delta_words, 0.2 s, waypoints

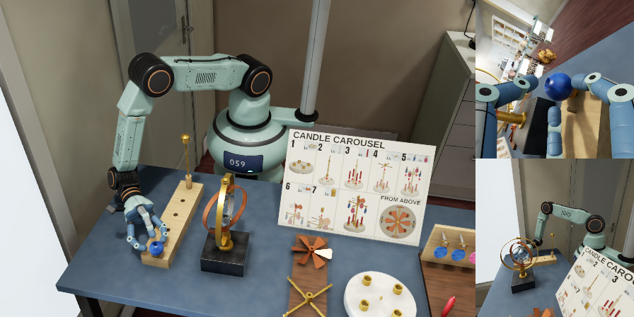R -230 865 762, 50 19 -85, -10 98 17, 46, tips 0 -31 146, 27 16 147, -27 15 147. Base. Camera 1769, 1 60 80, 100 -1 0

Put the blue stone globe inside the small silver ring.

R right 6 down 4 near 10 tipaway 0 close 1t500500500i500500500m500500500 B500500500
